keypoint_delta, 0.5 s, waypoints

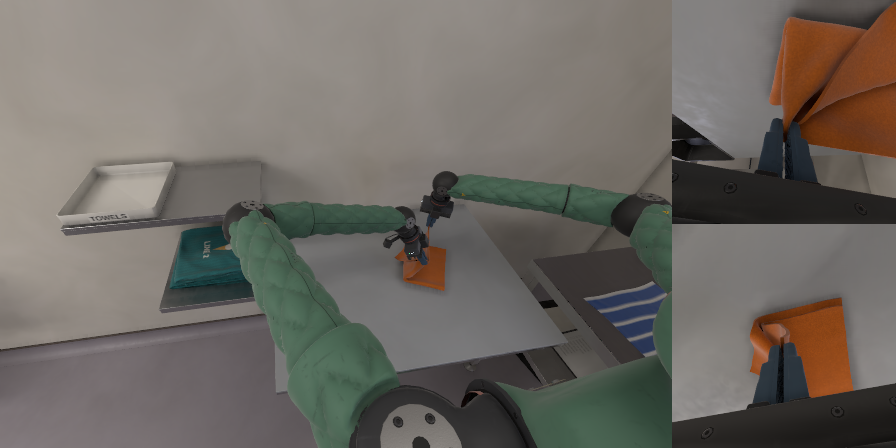R 384 813 904, -1 99 13, 95 5 -29, 3. L 328 835 731, 51 86 -8, 25 -6 97, 5. Base. Camera 966, 1 67 74, 100 -2 0

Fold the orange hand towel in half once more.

R544518488480497506488501504 L556502485455522509457522518 B500500500
